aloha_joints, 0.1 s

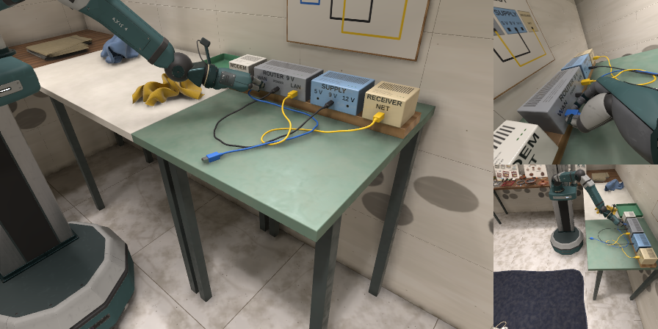R joints -51 66 71 -25 73, 545 649 55, -2 88 -47, 100 1 -2, 2, tips 15 35 123, 16 59 125, 7 45 63. Torso joints 615. Base. Camera 1180 -53 417, -59 58 -56, 73 68 -7
[-0.883, 1.158, 1.248, -0.438, 1.276, 0.02, 0.015, 0.035, 0.123, 0.016, 0.059, 0.125, 0.007, 0.045, 0.063, 0.615, 0.000, 0.000, 0.000]

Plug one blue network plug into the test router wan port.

[-0.883, 1.152, 1.259, -0.442, 1.275, 0.00, 0.015, 0.042, 0.121, 0.017, 0.052, 0.123, 0.007, 0.045, 0.063, 0.615, 0.000, 0.000, -0.001]
